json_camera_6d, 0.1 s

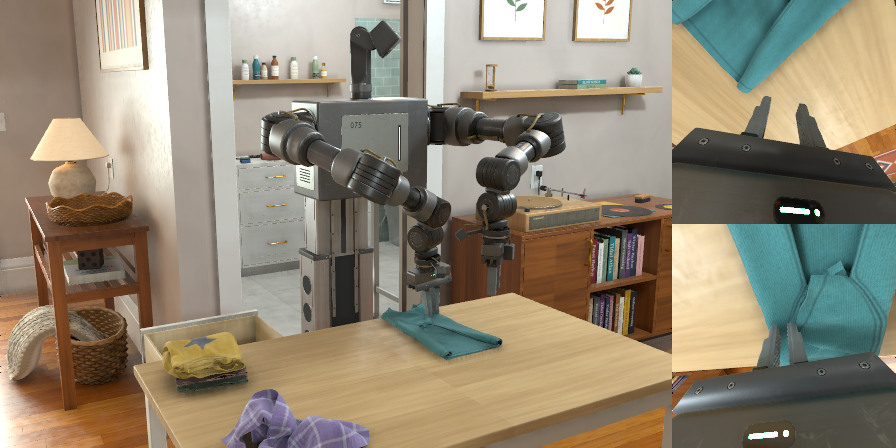R 257 231 1888, 12 96 25, -88 22 -42, 12. L 391 158 1753, 1 98 21, 38 -20 90, 36. Base. Camera 1445, -1 -98 -21
{"right": {"position": [0.257, 0.231, 1.888], "rotation": [0.462, 0.172, -0.870, -0.879, 0.218, -0.423], "gripper": 0.012}, "left": {"position": [0.391, 0.158, 1.753], "rotation": [-0.924, -0.073, 0.375, 0.382, -0.196, 0.903], "gripper": 0.036}, "base": [0.000, 0.000, 0.000]}

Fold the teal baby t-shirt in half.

{"right": {"position": [0.268, 0.229, 1.894], "rotation": [0.462, 0.174, -0.870, -0.877, 0.237, -0.418], "gripper": 0.012}, "left": {"position": [0.391, 0.158, 1.753], "rotation": [-0.924, -0.073, 0.375, 0.382, -0.196, 0.903], "gripper": 0.036}, "base": [0.000, 0.000, 0.000]}
